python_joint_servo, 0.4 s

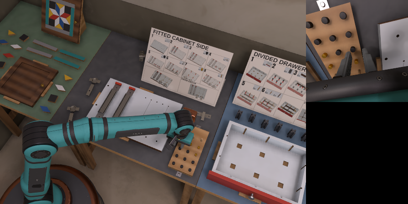R joints 66 13 91 0 76 -54, 360 -660 56, 0 1 -100, 20 98 1, 26. Camera -249 -678 1425, 51 11 -85, 21 -98 -1
arm.servo_j([1.146, 0.229, 1.581, 0.004, 1.334, -0.943])
arm.gripper.move(0.026)

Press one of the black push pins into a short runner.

arm.servo_j([1.155, 0.239, 1.576, -0.001, 1.326, -0.951])
